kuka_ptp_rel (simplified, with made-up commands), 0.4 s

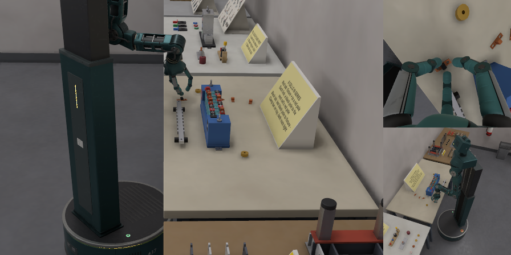R joints 54 -14 105 30 -108 33, 273 -140 45, 29 -15 -94, 1 -99 16, 25, tips 0 -21 153, 18 11 152, -18 10 152. Torso joints 808. Base. Camera -1078 -1662 856, 61 66 -44, 74 -67 3

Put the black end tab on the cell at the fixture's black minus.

PTP_REL {A1 1.40, A2 0.27, A3 -0.72, A4 0.03, A5 0.35, A6 -0.61}
GRIP(25.3)
